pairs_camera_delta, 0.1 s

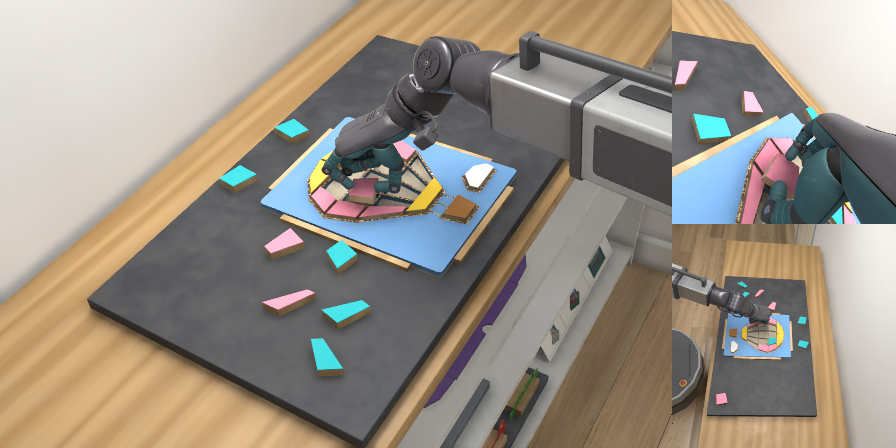R 40 -47 1179, 6 76 65, -97 -10 21, 10, tips 18 26 104, 17 69 106, 7 32 70, -8 29 64, -17 31 57. Base. Camera 830, -8 -73 -68

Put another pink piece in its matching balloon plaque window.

position x=-14 y=-32 z=+39 rotation rx=+1.3 ry=+9.9 rz=+9.8 grip=-10 thumb thumb_x=+0 thumb_y=+4 thumb_z=-1 index index_x=+1 index_y=-6 index_z=-2 middle middle_x=+0 middle_y=+0 middle_z=+0 ring ring_x=+0 ring_y=+0 ring_z=-1 little little_x=+0 little_y=+0 little_z=+1 | base forward=+0 left=+0 turn_left=+0.0
